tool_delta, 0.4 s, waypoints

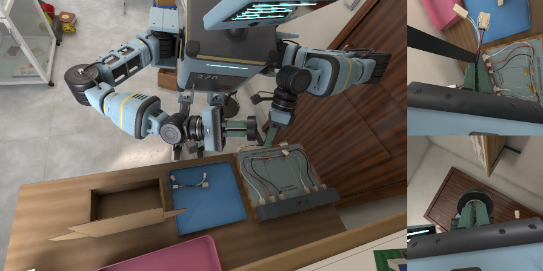R 194 373 260, 88 -44 -17, 24 73 -64, 7. L 313 513 308, -3 85 -52, 37 49 79, 3. Base. Camera 860, 16 84 51, 98 -19 0

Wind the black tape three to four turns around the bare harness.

R494510491489509502523 L503505514496504505497 B500500500
